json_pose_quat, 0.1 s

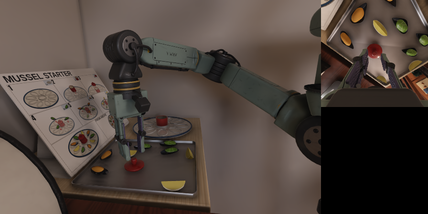R 681 15 63, 0 0 -100, -70 -71 0, 34. Base. Camera 527 411 270, 18 -95 -24, -98 -18 -5
{"arm": {"position": [0.681, 0.015, 0.063], "rotation": [0.001, 0.925, -0.381, 0.000], "gripper": 0.034}, "base": [0.000, 0.000, 0.000]}

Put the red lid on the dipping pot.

{"arm": {"position": [0.682, 0.015, 0.060]}}
